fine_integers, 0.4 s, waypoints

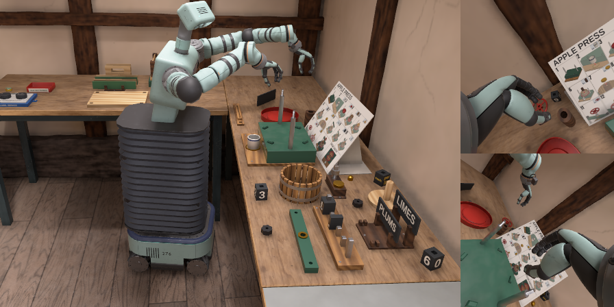R 480 -234 1123, 26 14 -96, 75 60 29, 28, tips 13 20 104, 17 58 105, 4 62 105. L 654 102 1072, 6 -20 -98, -96 -27 -1, 29, tips 13 -18 105, 17 -60 106, 4 -61 105. Base. Camera 381 -1953 1689, -3 88 -47, 100 5 3
48018,-23417,112294,12878,26470,3559,2754,1289,1958,10401,1746,5765,10514,352,6178,10515,65442,10215,107188,23971,-18177,2565,2936,1287,-1847,10458,1741,-6019,10568,375,-6069,10547,0,0,0

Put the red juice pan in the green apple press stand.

48600,-17524,111439,11696,26974,2737,2939,1289,1858,10401,1746,6065,10514,352,6078,10515,64230,13913,107160,19720,-23384,1085,2950,1300,-1874,10461,1735,-5980,10591,378,-6076,10543,2,-2,1
